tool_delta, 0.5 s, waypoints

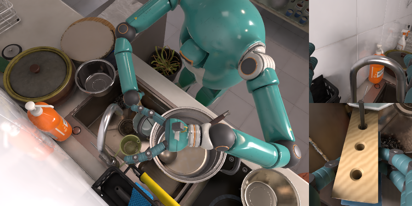R -68 1071 519, 0 91 41, -82 24 -53, 38, tips 0 -26 145, 12 30 146, -12 29 146. L -36 577 180, -100 7 6, 6 3 100, 126, tips 0 75 145, 12 -74 147, -12 -74 147. Base. Camera 1228, 3 91 42, 100 -4 0

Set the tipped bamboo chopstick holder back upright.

R497499492500500500485t500530486i500474491m500473491 L500500500 B500500500
